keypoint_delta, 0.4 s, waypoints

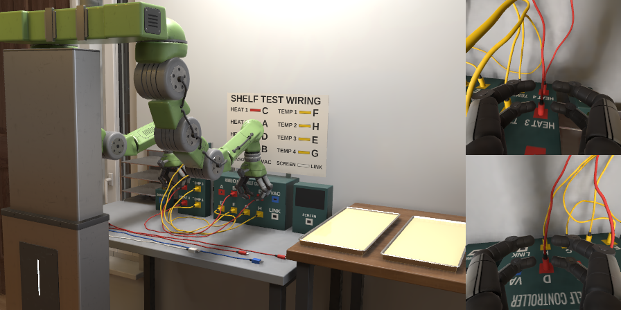R 83 433 1854, 6 99 10, -84 0 55, 23, tips 19 -20 131, 18 19 130, -18 19 130, -18 -19 130. L -219 432 2023, 14 99 6, -88 9 47, 22, tips 18 19 131, 18 -19 130, -18 -19 131, -18 19 131. Base. Camera 1351, 0 14 99, 100 -1 0

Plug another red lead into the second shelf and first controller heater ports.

R490508439491501471513501504t500499500i500502500m500502500r500499500 L450485458474500486493502523t500501500i500499500m500499500r500501500 B499500500
